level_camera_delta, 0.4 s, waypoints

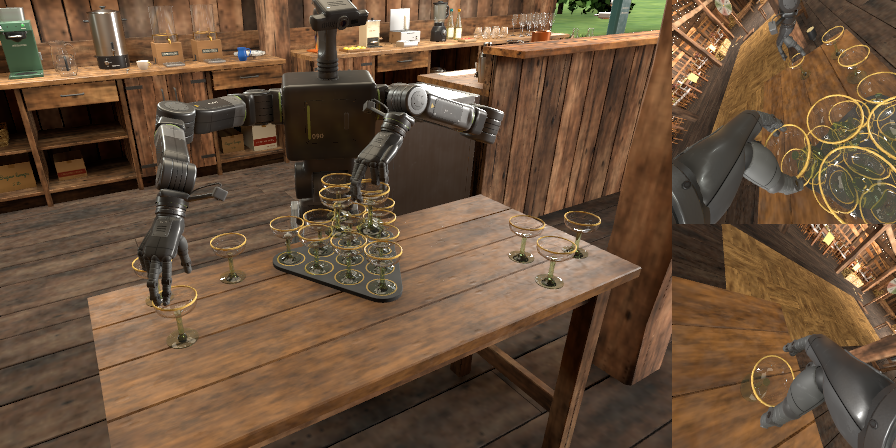R -343 544 862, 0 100 1, -17 1 -99, 96, tips 15 -12 123, 24 105 125, 7 106 126, -10 40 66, -22 39 59. L 74 431 1076, 0 100 -1, 71 0 70, 78, tips 15 -2 125, 24 -96 126, 6 -95 125, -10 -42 56, -22 -42 51. Base. Camera 1423, -1 43 90, 100 2 0

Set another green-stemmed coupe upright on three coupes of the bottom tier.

R495506495499504501500t500499500i500501500m500500500r500501500l500500500 L500500500500500500485t502459495i498522501m500523497r500500500l501501501 B500500500
